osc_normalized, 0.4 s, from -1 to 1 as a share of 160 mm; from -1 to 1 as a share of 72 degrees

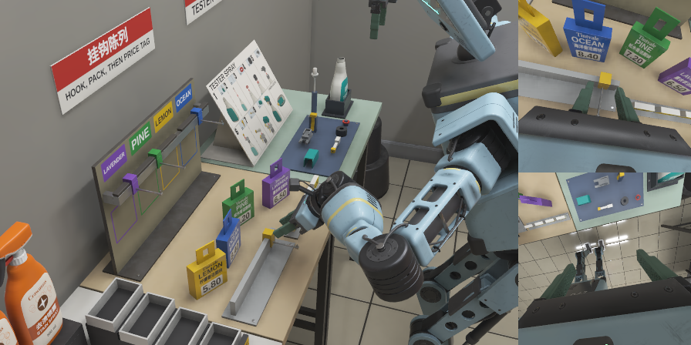R 357 -243 445, 0 0 -100, 0 -100 0, 110. L 472 278 89, 71 -1 -71, -2 -100 0, 40. Base. Camera 127 1355 997, 29 -78 -55, -94 -34 -2

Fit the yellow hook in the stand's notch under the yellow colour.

[0.000, 0.000, 0.000, 0.000, 0.000, 0.000, -1.00, 0.107, -0.006, -0.107, 0.000, -0.001, 0.007, 0.28, 0.000, 0.000, 0.000]
